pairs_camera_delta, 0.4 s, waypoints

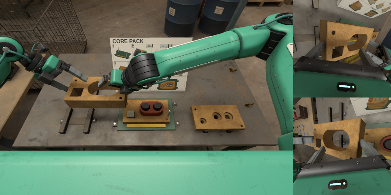R -125 -40 537, -58 18 80, 82 14 56, 110. L -288 -54 540, 58 44 69, 82 -32 -48, 110. Base. Head 0 57. Camera 671, 0 -54 -84

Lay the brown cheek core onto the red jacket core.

R: position x=+75 y=+13 z=-14 rotation rx=+0.4 ry=-5.2 rz=-0.2 | L: position x=+107 y=+13 z=-11 rotation rx=+0.4 ry=+4.1 rz=-2.3 | base forward=+0 left=+0 turn_left=+0.0 | head pan=+0.0 tilt=-0.1
